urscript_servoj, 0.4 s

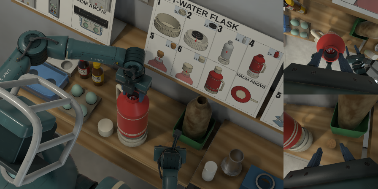R joints 6 29 -25 99 -152 54 0, 486 -196 71, 55 25 -80, 43 -90 1, 57. L joints 93 4 -98 71 -85 84 69, 501 -31 295, 1 1 -100, 5 -100 -1, 50. Torso joints 504. Base. Camera -223 -440 1665, 46 24 -85, 50 -87 3
servoj([0.1082, 0.5049, -0.4358, 1.7197, -2.6536, 0.9496, 0.0027]) # right
rq_move(123) # right
servoj([1.6294, 0.0737, -1.7152, 1.2375, -1.4786, 1.4648, 1.2062]) # left
rq_move(138) # left
set_torso([0.504])
set_base([0.000, 0.000, 0.0000])

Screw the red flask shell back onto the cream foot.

servoj([1.6047, 0.0667, -1.7301, 1.2283, -1.4958, 1.4417, 1.2053]) # left
rq_move(168) # left
